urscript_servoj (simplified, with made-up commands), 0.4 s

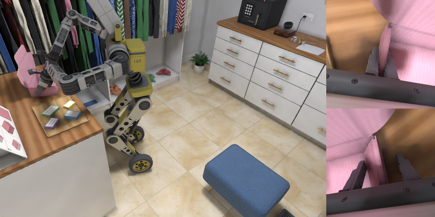R joints 114 26 -127 104 -113 56 92, 543 -118 883, 57 -4 -82, -7 -100 0, 61. L joints 88 32 -94 101 -126 73 74, 551 92 879, 57 -3 -82, -4 -100 1, 9. Torso joints 329. Base. Camera 139 1350 1676, -23 -74 -63, -96 26 4
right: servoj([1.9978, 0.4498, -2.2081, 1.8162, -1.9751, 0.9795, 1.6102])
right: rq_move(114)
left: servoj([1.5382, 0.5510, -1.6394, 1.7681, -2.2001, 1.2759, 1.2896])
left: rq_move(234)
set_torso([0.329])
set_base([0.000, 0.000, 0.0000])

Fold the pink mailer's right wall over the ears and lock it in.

right: servoj([1.9919, 0.4565, -2.2102, 1.8110, -1.9809, 0.9669, 1.5963])
right: rq_move(214)
left: servoj([1.5329, 0.5568, -1.6441, 1.7766, -2.2192, 1.2677, 1.2990])
left: rq_move(255)
